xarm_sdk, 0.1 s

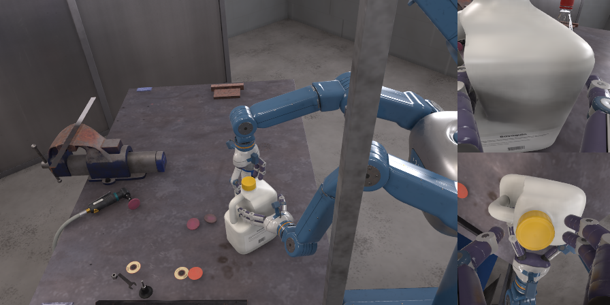R 670 -75 1119, -1 -1 -100, -69 -72 1, 74, tips 0 -46 145, 12 45 147, -12 45 147. L 630 -69 1015, 45 -87 -21, -89 -46 0, 126, tips 0 75 146, 12 -74 147, -12 -74 146. Camera 637 849 1970, 7 -78 -62, -100 -3 -8
right.set_servo_cartesian([670.3, -74.9, 1118.8, 179.2, 0.1, -43.9])
right.set_gripper_position(500)
right.move_thumb(0.0, -46.3, 145.5)
right.move_index(11.5, 45.1, 146.6)
right.move_middle(-11.5, 44.7, 146.8)
left.set_servo_cartesian([630.1, -68.8, 1015.1, 179.8, -77.8, -62.6])
left.set_gripper_position(850)
left.move_thumb(0.0, 75.1, 145.7)
left.move_index(11.5, -74.3, 146.5)
left.move_middle(-11.5, -73.8, 146.3)

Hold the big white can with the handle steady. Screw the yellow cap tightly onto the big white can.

right.set_servo_cartesian([670.5, -75.4, 1123.4, 178.9, 0.7, -44.2])
right.set_gripper_position(503)
right.move_thumb(0.0, -46.2, 145.4)
right.move_index(11.5, 45.4, 146.6)
right.move_middle(-11.5, 44.8, 146.8)
left.set_servo_cartesian([629.1, -67.3, 1015.7, 179.7, -77.8, -62.6])
left.move_thumb(0.0, 75.0, 145.8)
left.move_index(11.5, -74.2, 146.6)
left.move_middle(-11.5, -74.4, 147.1)
